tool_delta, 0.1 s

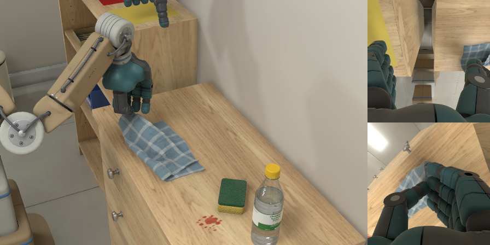R -149 822 1260, 6 97 23, 26 -23 94, 0, tips 0 -9 180, 43 7 183, 14 7 183, -14 7 183, -43 7 183. L -97 652 1549, 0 100 0, 43 0 -90, 156, tips 0 97 180, 43 -93 183, 14 -93 183, -14 -93 183, -43 -93 183. Camera 940, 0 57 82, 100 0 0

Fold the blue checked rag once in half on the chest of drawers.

R503498503500500500500t500526485i500488495m500488495r500488495l500488495 L500500500
